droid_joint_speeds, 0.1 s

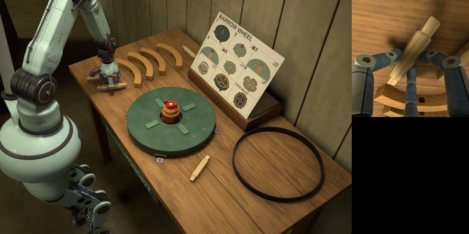R joints -28 34 123 -10 17 -30, 337 197 28, 0 0 -100, 38 93 0, 26, tips 0 -24 147, 16 12 145, -16 12 145. Torso joints 292. Base. Camera -123 -1095 1207, 37 58 -73, 84 -54 0

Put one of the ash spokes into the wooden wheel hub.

[0.22, -0.40, 0.29, 0.12, 0.09, -0.54, 0.92, 0.000, -0.013, 0.006, 0.022, 0.002, 0.008, -0.014, -0.006, 0.004, 0.000, 0.000, 0.000, 0.00]
